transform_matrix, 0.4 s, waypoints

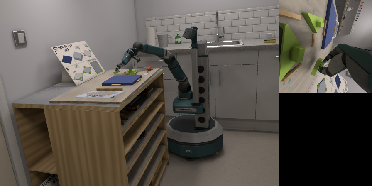R 456 574 909, 79 20 -58, -25 97 0, 9, tips 15 29 124, 15 61 125, 6 44 63. Base. Camera -269 2196 1227, 32 -91 -28, -95 -30 -9
matrix: -0.565 -0.251 0.786 0.456 -0.147 0.968 0.204 0.574 -0.812 0.000 -0.584 0.909; gripper: 0.009; thumb: 0.015 0.029 0.124; index: 0.015 0.061 0.125; middle: 0.006 0.044 0.063
base: 0.000 0.000 0.000

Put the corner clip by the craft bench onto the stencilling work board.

matrix: -0.566 -0.241 0.789 0.456 -0.140 0.970 0.196 0.574 -0.813 0.000 -0.583 0.901; gripper: 0.000; thumb: 0.016 0.037 0.122; index: 0.016 0.053 0.123
